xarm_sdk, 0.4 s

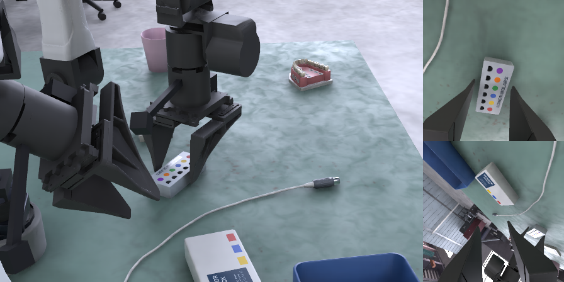R 168 -103 984, 75 26 -61, -66 37 -65, 45. L 215 129 879, -1 0 -100, -78 62 1, 58. Camera 195 -675 1359, 8 87 -48, 99 -11 -3
right.set_servo_cartesian([167.6, -103.4, 983.8, -133.0, 27.0, -93.7])
right.set_gripper_position(506)
left.set_servo_cartesian([215.2, 128.6, 879.1, 179.7, -0.3, -128.4])
left.set_gripper_position(656)

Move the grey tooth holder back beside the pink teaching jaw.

right.set_servo_cartesian([167.8, -103.5, 983.9, -133.0, 27.0, -93.7])
left.set_servo_cartesian([214.8, 128.9, 878.3, 179.6, -0.4, -128.4])
left.set_gripper_position(534)
